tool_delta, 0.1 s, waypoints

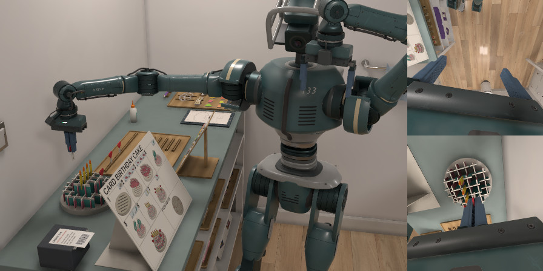R -462 783 1611, 0 100 0, -97 0 23, 3. L 318 462 1297, 0 100 0, 88 0 -47, 110. Base. Camera 1001, 0 42 91, 100 1 0

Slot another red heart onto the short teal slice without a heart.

R497500499500501500497 L502499499500500500500 B536512517
